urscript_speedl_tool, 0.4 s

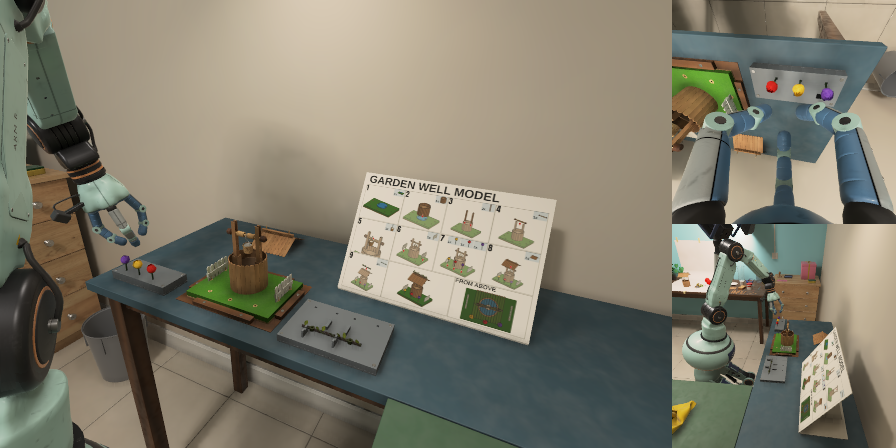R -448 326 678, 26 95 19, -62 1 78, 33, tips 0 -25 147, 21 12 146, -21 13 147. Base. Camera 454, 2 37 93, 100 -4 0

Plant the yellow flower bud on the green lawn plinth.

speedl(in_tool([0.028, 0.029, 0.059, 0.01, -0.42, 0.07]), a=5)
rq_move(197)
set_thumb([0.000, 0.000, 0.000])
set_index([0.000, 0.000, 0.000])
set_middle([0.000, 0.000, 0.000])
set_base([0.000, 0.000, 0.000])
